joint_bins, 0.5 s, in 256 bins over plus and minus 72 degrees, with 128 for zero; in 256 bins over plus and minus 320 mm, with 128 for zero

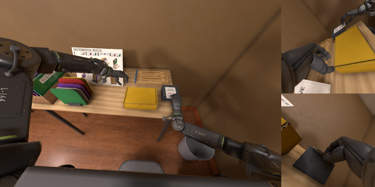R joints 27 47 -73 102 -69 -65 118, 547 -197 79, 88 -2 -47, 47 -1 88, 2, tips 14 34 104, 18 50 105, 4 48 105, -10 59 102, -23 60 92. L joints 110 31 -145 77 8 30 89, 605 147 151, 7 -16 -98, -41 90 -18, 28, tips 13 -19 105, 18 -59 105, 4 -60 105, -10 -60 102, -23 -62 92. Torso joints 720. Base. Head 3 50. Camera 131 4 606, 64 3 -77, 5 -100 0

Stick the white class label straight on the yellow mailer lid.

128 128 128 128 128 128 128 0 128 128 128 128 125 127 128 126 127 128 128 128 128 128 128 128 128 128 128 128 128 128 88 128 128 128 128 128 128 128 128 128 128 128 128 128 128 128 128 128 128 128 128 128
